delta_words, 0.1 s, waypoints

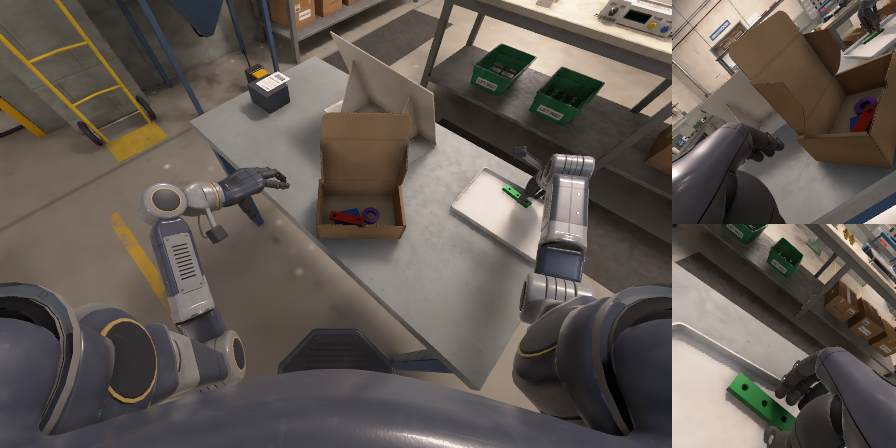R 576 620 452, 0 100 0, 76 0 66, 30, tips 15 24 124, 21 69 125, 4 70 125, -13 69 122, -28 72 109. L -169 521 364, 27 93 26, -67 37 -64, 96, tips 15 12 123, 21 -104 125, 4 -106 125, -12 -106 121, -28 -105 102. Base. Head 0 60. Camera 1454, 0 87 49, 100 0 0

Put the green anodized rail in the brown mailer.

R left 3 down 1 away 6 cw 4 close 1t500500500i501500500m500500500l500500500 L tipaway 0t500500500i500498499m500500500r500500500l500500500 B500500500 E499500
